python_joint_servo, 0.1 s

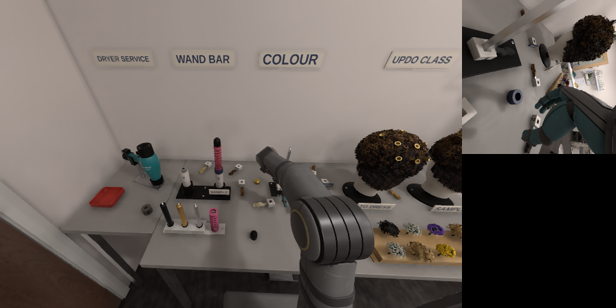R joints -13 16 -7 98 -35 90 87, 408 -62 82, -42 -5 -91, 14 -99 -1, 43, tips 12 12 104, 17 67 105, 3 67 106. Torso joints 347. Base. Camera 28 162 577, 82 3 -58, 3 -100 0
arm.servo_j([-0.233, 0.276, -0.126, 1.703, -0.617, 1.563, 1.518])
arm.gripper.move(0.043)
arm.move_thumb(0.012, 0.012, 0.104)
arm.move_index(0.017, 0.067, 0.105)
arm.move_middle(0.003, 0.067, 0.106)
torso.move(0.347)
base.move(0.000, 0.000, 0.000)

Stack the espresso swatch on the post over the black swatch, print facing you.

arm.servo_j([-0.092, 0.294, -0.255, 1.670, -0.447, 1.726, 1.752])
arm.move_thumb(0.013, 0.011, 0.104)
arm.move_middle(0.003, 0.068, 0.106)
